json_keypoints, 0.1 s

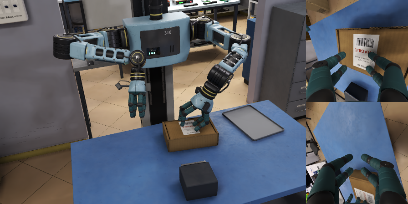R 472 -196 850, 50 -18 -85, -80 30 -53, 18, tips 19 -17 131, 19 17 131, -19 17 131, -19 -17 131. L 558 -8 820, -6 -50 -87, 7 86 -50, 50, tips 19 32 131, 19 -33 132, -19 -33 131, -19 30 131. Base. Camera 1437 -310 1461, -85 16 -50, 22 97 -7
{"right": {"points": [412.0, -174.6, 951.5, 486.7, -201.9, 859.7, 456.6, -190.7, 839.7], "thumb": [18.6, -16.8, 131.2], "index": [18.6, 17.2, 131.2], "middle": [-18.6, 16.9, 130.6], "ring": [-18.6, -16.8, 130.7]}, "left": {"points": [565.4, 51.5, 923.8, 560.9, 22.1, 802.5, 555.8, -38.0, 837.2], "thumb": [18.5, 32.5, 131.0], "index": [18.6, -33.3, 131.6], "middle": [-18.6, -32.7, 131.3], "ring": [-18.6, 30.1, 130.5]}, "base": [0.0, 0.0, 0.000]}

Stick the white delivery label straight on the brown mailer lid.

{"right": {"points": [411.9, -174.2, 951.3, 486.5, -201.5, 859.5, 456.5, -190.3, 839.5], "index": [18.6, 17.1, 131.3], "middle": [-18.6, 17.0, 130.6], "ring": [-18.6, -17.7, 130.7]}, "left": {"points": [564.5, 51.4, 914.8, 560.3, 22.6, 793.0, 555.0, -38.9, 828.6], "thumb": [18.2, 33.6, 131.2], "index": [18.6, -33.4, 131.5], "middle": [-18.6, -32.8, 131.2], "ring": [-18.6, 34.2, 131.4]}, "base": [-0.1, 0.1, 0.000]}
